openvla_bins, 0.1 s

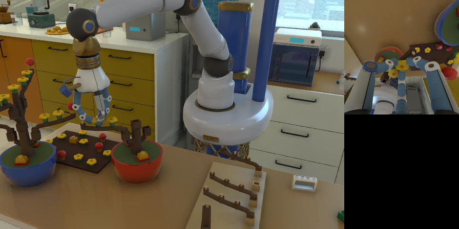R -203 11 857, 3 89 45, -52 -37 77, 22, tips 0 -18 145, 17 10 145, -17 10 145. Base. Camera 585, 1 -91 -42

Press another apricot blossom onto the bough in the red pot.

127 131 129 128 128 128 13 128 128 128 128 128 128 128 128 128 128 128 128
